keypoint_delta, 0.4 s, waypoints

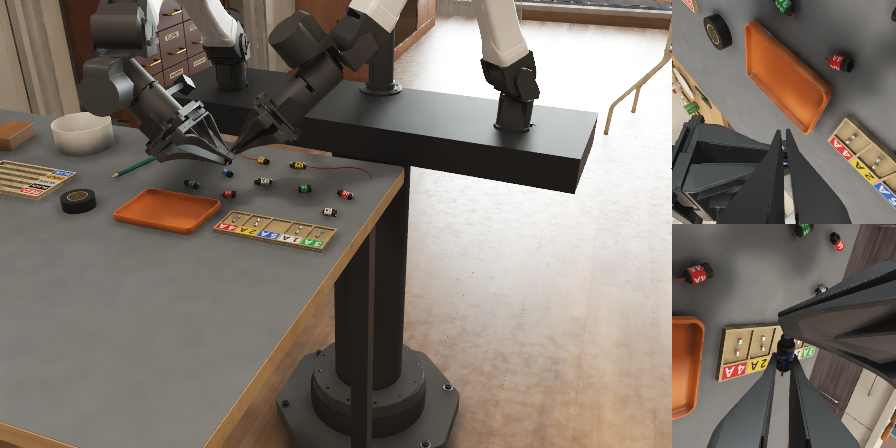R -175 417 976, 68 71 -18, 70 -70 -12, 11. L -161 417 1009, -73 61 -31, 64 76 -3, 4. Camera 1311, -1 48 88, 100 1 0

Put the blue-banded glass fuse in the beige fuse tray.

R497497485501492476488506482 L504506513499506525503514525
